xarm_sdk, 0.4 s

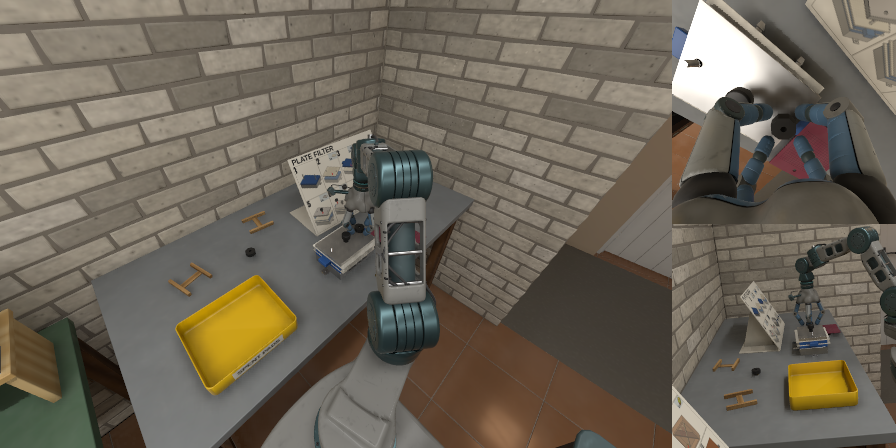R 432 -413 106, 0 0 -100, -11 -99 0, 47, tips 0 -33 158, 33 0 157, 0 33 157, -33 0 157. Base. Camera 0 105 705, 55 -51 -66, -69 -73 0
arm.set_servo_cartesian([432.4, -412.8, 105.9, 180.0, 0.1, -6.6])
arm.set_gripper_position(251)
arm.move_thumb(0.0, -33.3, 157.6)
arm.move_index(33.1, 0.0, 157.3)
arm.move_middle(0.0, 33.1, 157.2)
arm.move_ring(-32.8, 0.0, 157.1)
base.move(0.0, 0.0, 0.0)

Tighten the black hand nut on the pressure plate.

arm.set_servo_cartesian([432.7, -412.9, 106.5, 179.9, 0.1, 49.4])
arm.set_gripper_position(253)
arm.move_thumb(0.0, -33.1, 157.5)
arm.move_index(33.3, 0.0, 157.3)
arm.move_middle(0.0, 32.9, 157.2)
arm.move_ring(-32.6, 0.0, 157.2)
base.move(-0.1, 0.0, 0.0)
